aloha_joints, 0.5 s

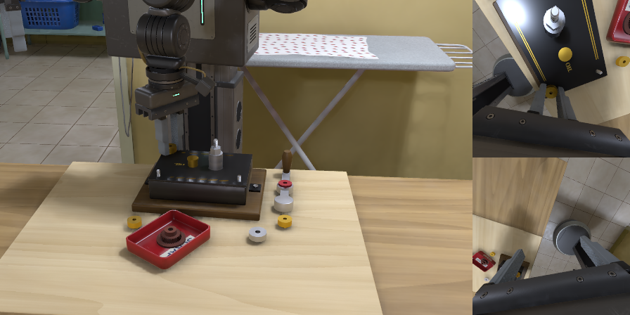R joints 144 23 -126 114 -59 40 -136, 457 -192 1138, 1 1 -100, -73 -68 -1, 110. L joints 121 11 -127 112 -52 18 -113, 478 119 960, 0 1 -100, 87 -50 -1, 21. Torso joints 710. Base. Camera 1326 458 1390, -87 -22 -45, -25 97 1
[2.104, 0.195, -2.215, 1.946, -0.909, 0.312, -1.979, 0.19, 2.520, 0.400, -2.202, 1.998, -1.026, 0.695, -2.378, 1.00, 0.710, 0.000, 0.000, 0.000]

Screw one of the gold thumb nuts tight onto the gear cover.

[2.130, 0.177, -2.260, 1.950, -0.853, 0.323, -2.902, 0.33, 2.520, 0.399, -2.202, 1.997, -1.027, 0.696, -2.379, 1.00, 0.710, 0.000, 0.000, 0.000]
